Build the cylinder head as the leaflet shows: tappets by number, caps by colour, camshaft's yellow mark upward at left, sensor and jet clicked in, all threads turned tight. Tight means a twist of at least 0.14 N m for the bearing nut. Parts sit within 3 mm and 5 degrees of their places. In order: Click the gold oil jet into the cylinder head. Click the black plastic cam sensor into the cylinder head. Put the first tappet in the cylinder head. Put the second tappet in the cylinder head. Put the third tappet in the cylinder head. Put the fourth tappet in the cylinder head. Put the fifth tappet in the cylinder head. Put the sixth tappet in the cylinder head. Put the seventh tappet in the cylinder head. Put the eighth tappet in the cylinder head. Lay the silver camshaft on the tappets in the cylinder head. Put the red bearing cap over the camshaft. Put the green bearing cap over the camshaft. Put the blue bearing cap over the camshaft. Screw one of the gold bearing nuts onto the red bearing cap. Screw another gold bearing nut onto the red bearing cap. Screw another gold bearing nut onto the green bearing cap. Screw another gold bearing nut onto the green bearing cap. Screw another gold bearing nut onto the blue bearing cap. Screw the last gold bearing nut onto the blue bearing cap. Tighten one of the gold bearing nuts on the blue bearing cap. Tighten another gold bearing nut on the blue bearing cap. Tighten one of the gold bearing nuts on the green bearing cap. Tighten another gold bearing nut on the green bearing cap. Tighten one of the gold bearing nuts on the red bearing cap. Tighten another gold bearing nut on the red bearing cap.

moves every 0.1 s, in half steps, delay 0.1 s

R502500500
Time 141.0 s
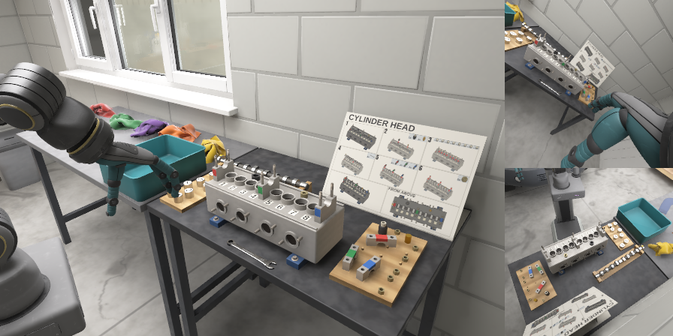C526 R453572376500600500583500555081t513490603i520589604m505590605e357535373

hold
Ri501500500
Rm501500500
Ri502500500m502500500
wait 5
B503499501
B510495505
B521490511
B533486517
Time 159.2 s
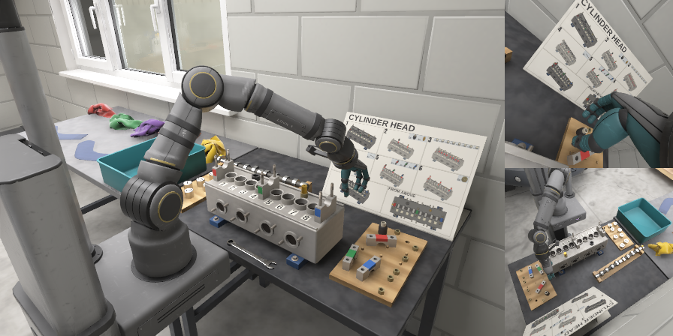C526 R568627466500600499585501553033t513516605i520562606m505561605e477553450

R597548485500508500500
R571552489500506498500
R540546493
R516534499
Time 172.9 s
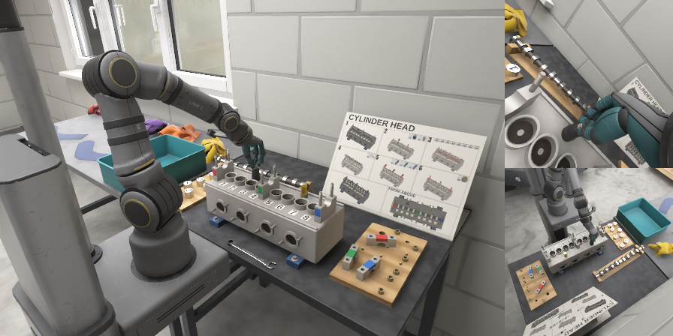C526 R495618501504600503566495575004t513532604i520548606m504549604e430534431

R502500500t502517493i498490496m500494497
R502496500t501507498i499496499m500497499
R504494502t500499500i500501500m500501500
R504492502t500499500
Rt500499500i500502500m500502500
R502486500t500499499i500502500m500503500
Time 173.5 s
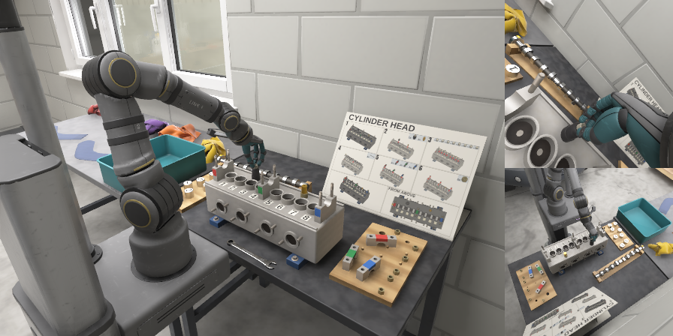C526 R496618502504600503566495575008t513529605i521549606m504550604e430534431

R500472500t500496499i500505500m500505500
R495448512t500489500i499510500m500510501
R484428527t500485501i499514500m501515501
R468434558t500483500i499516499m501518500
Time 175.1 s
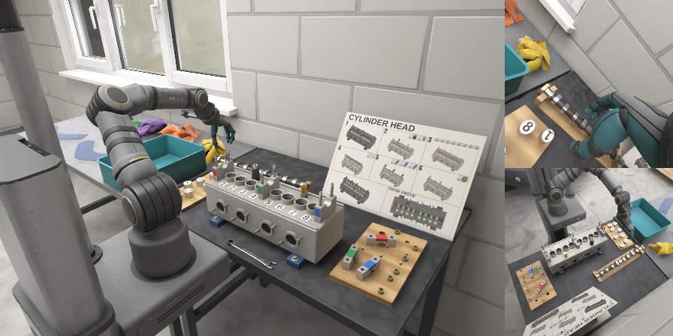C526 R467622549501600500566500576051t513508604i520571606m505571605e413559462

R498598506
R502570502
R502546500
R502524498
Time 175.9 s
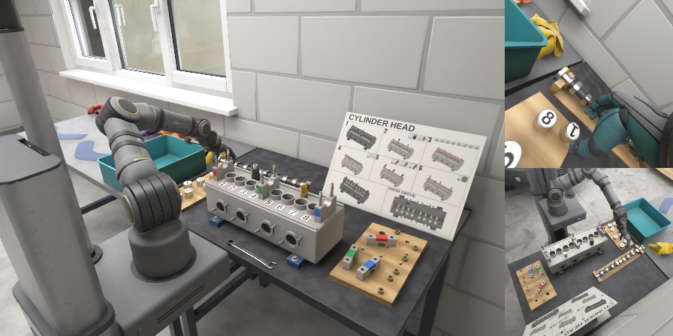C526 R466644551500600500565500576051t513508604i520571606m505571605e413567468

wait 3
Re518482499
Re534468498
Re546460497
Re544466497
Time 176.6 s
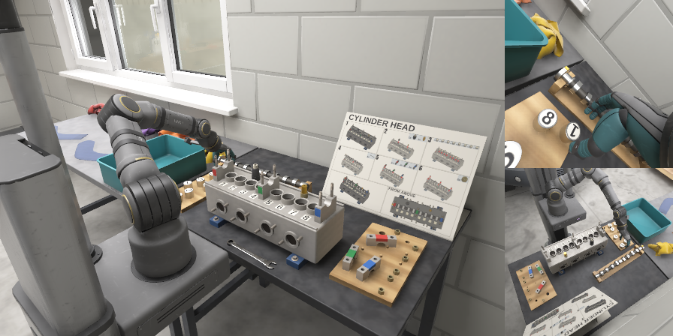C526 R466645551500600500565500576051t513508604i520571606m505571605e418563467

Re542470497
Re540474497
Re540478497
Re540480497
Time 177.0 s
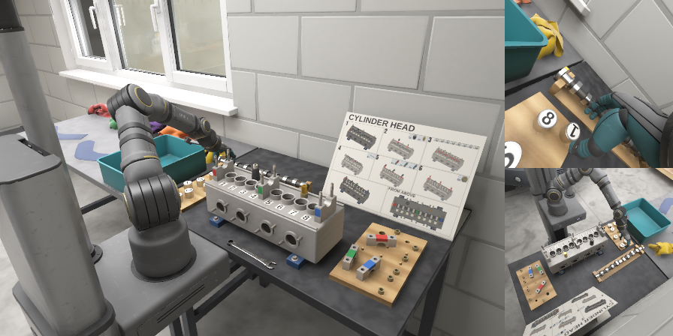C526 R466644551500600500565500576051t513508604i520571606m505571605e425558467

R502504500t500505500i500497500m500496500e536486499
R502516500t500506500i500496500m500495500
R504530500i500496500m500495500
R502538500t500505500i500495500m500495500
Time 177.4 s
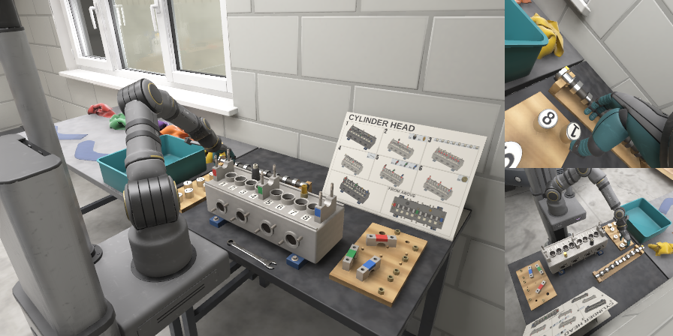C526 R466646552500600500565500576043t513512604i520568606m505567605e430557468

R504536500t500504500i500495500m500495500
R502528500t500504500i500495500m500495500
R502518498t500503500i500494500m500495500
R502508498t500504500i500494500m500495500
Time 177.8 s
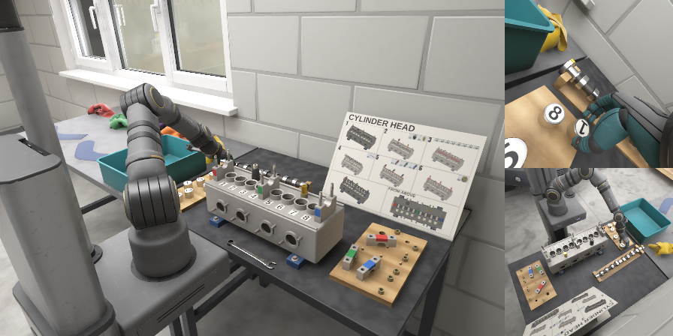C526 R466652552500600500565500576033t513516604i520562606m505561605e429560470

R502502498i500494500m500495500
Rt500499500i500494500m501500500
Rt500502499i500498499m500499499
Rt501510498i499496498m500496498
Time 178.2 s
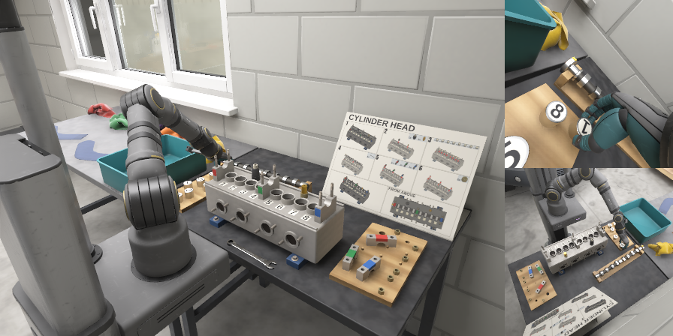C526 R466653552500600500565500576028t513517605i520557606m505558606e429560470

Rt501517497i499495498m500493498
Rt501512498i499495499m500495499
R502494500t501511498
R502478500i499494499m500494498
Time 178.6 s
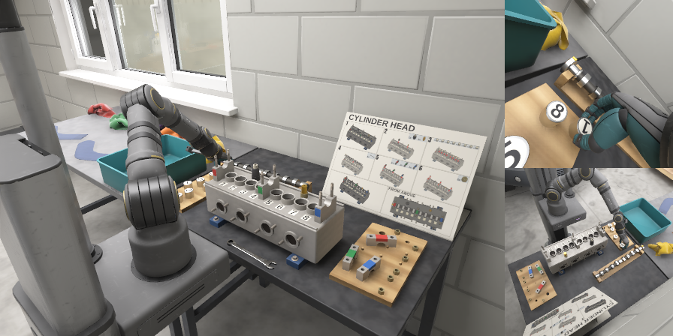C526 R466653552500600500565500576026t513519604i520557605m506558605e429560470

R502454500t501511498
R502420498t501512497i499493498
R502394498500502500500t501513497m499493498
R502374500t501515496i499492498
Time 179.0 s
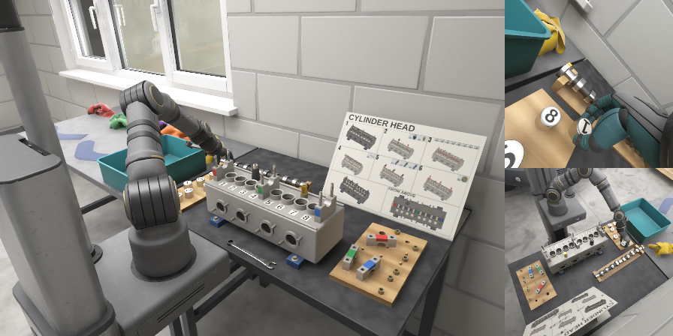C526 R466646552500600500565500576026t513519604i520557605m506558605e430557467

R502366498500504500500t501516496m499492497
R502364494
R505364482500504500500
R510368467498504500500
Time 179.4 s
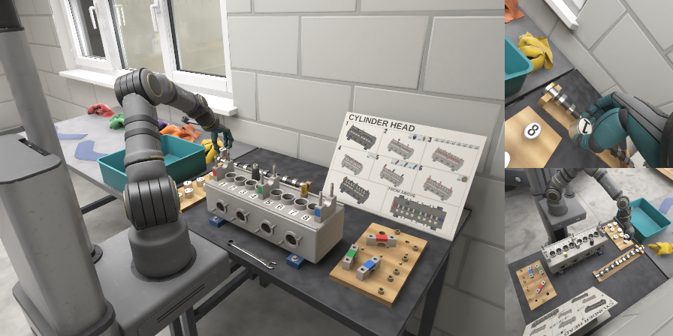C526 R466620551500600500567500574025t513519604i520557605m505557605e433545456

R514380445
R518398420500504502500
R523422400500504500500
R529452382500504500500
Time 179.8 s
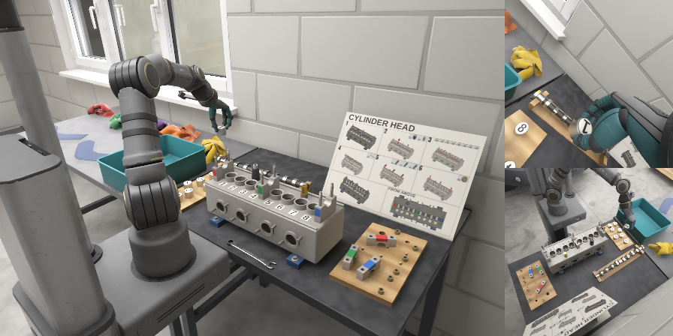C526 R468601543500600500568500573025t513519604i520557605m505557605e435539446

R531482373498504500500
R530510369
R527538378498504500500
R522568394
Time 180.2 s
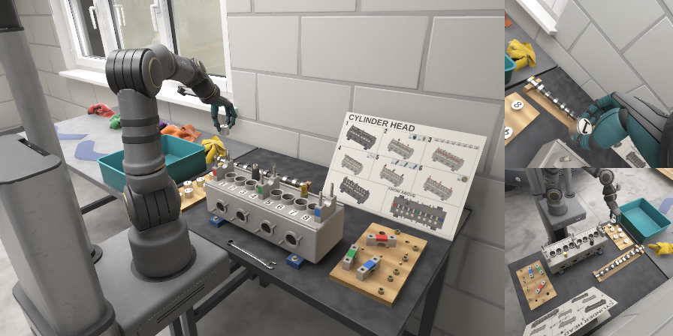C526 R474596518500600500570500571025t513519604i520557605m505557605e447532419

R518590416498504500500
R512598447
R508590471
R503566488
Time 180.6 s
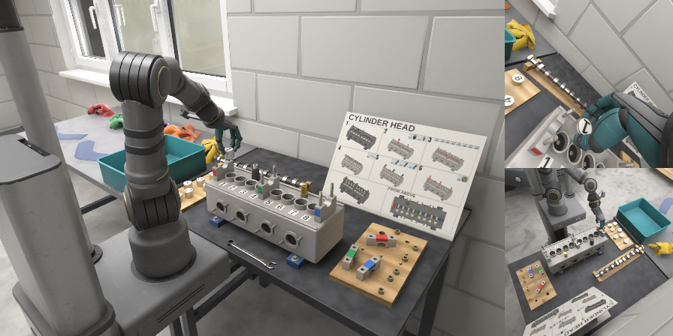C526 R477609505500600500572500570025t513519604i520557605m505557605e450532413

R502542496
R500520498
R500510500
R500504500
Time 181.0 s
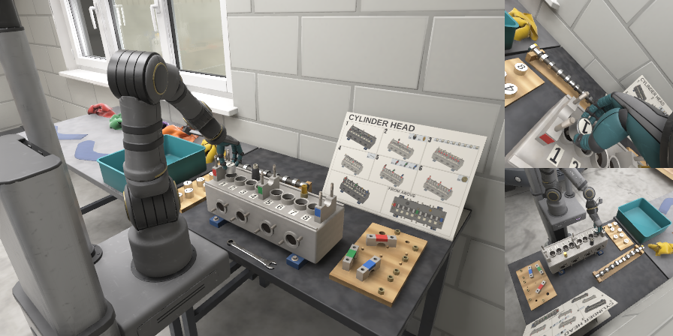C526 R477619503500600500572500570025t513519604i520557605m505557605e448532417

R502504500
hold
hold
hold
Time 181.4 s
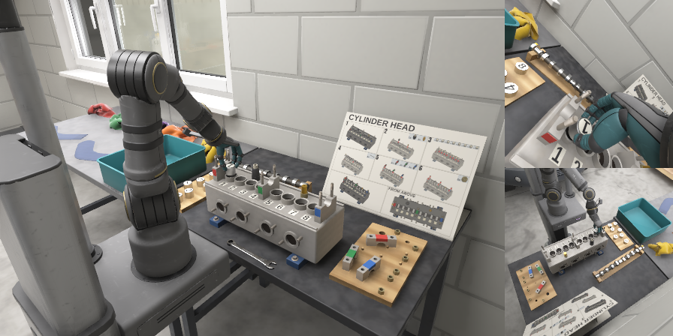C526 R477620503500600500572500570025t513519604i520557605m505557605e447532417

R502500502
R502504502
R502508504
R502510502
R502510502
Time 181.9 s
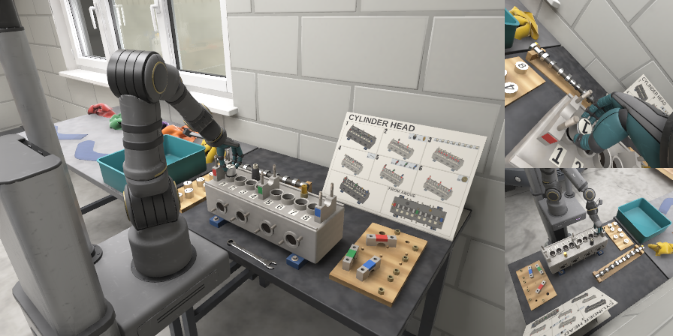C526 R477621503500600500572500570025t513519604i520557605m505557605e447532418

R502510500
R502510500
R502512500
R502512500
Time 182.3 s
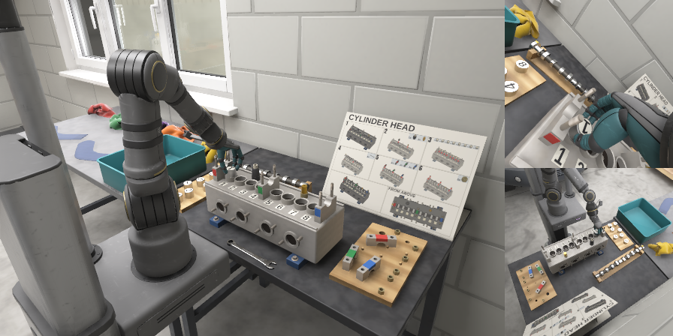C526 R477623504500600500572500570025t513519604i520557605m505557605e446532420

R502512500
R502508500
R502506500
hold
